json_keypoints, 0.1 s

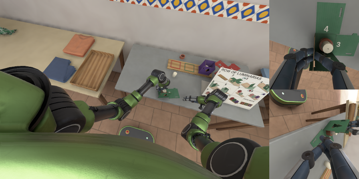R 514 -344 74, 9 71 -70, 9 69 71, 0, tips 0 27 139, 12 24 156, -12 20 154. L 543 -98 100, 0 1 -100, 27 -96 -1, 0, tips 0 6 143, 12 -7 145, -12 -6 145. Base. Camera 94 15 908, 43 12 -90, 27 -96 0
{"right": {"points": [502.9, -429.0, 157.8, 513.1, -351.0, 66.6, 515.0, -337.1, 80.9], "thumb": [0.0, 26.7, 138.8], "index": [11.5, 23.9, 155.9], "middle": [-11.5, 19.5, 154.1]}, "left": {"points": [542.7, -99.2, 220.0, 545.8, -108.0, 99.9, 540.3, -88.7, 100.0], "thumb": [0.0, 6.0, 142.6], "index": [11.5, -7.4, 144.6], "middle": [-11.5, -6.4, 144.8]}, "base": [0.0, 0.0, 0.000]}

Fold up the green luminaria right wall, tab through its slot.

{"right": {"points": [517.7, -440.6, 124.4, 526.1, -363.1, 32.6, 527.6, -349.1, 46.8], "thumb": [0.0, 35.0, 131.6], "index": [11.5, 17.7, 155.9], "middle": [-11.5, 16.0, 153.4]}, "left": {"points": [548.6, -97.0, 219.0, 549.4, -107.1, 99.0, 547.7, -87.2, 99.0], "thumb": [0.0, -14.5, 131.1], "index": [11.5, 11.6, 134.6], "middle": [-11.5, 11.3, 135.7]}, "base": [0.1, 0.0, 0.000]}
